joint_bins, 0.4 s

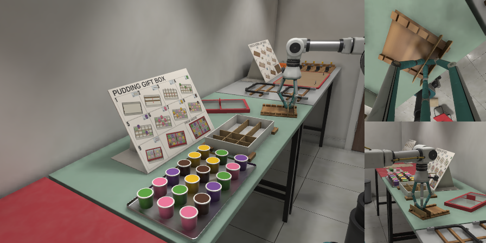R joints 112 97 -103 109 -92 91 0, 395 -488 33, 0 0 -100, -98 -20 0, 3, tips 0 -7 200, 4 4 199, -8 5 198. Torso joints 229. Base. Camera 157 882 482, 50 -78 -37, -85 -52 -4

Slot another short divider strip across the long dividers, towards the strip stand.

132 128 138 130 130 141 128 8 128 134 125 121 123 124 134 124 125 128 128 128 128
